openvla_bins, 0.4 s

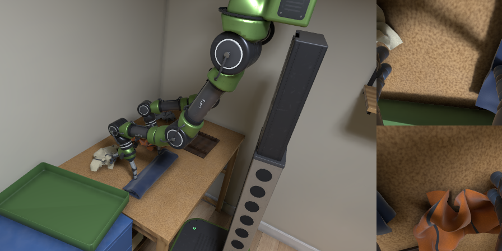R -237 112 1446, -31 75 59, -81 -53 24, 126, tips 0 -90 136, 12 70 147, -12 69 147. L -326 214 1261, -31 75 59, 82 53 -24, 126, tips 0 79 143, 12 -69 147, -12 -69 147. Base. Camera 939, 13 -84 -52

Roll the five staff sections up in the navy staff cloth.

132 115 118 129 126 131 255 128 143 136 128 128 128 128 128 128 132 115 119 129 127 130 255 128 120 131 128 128 128 128 128 128 128 128 128
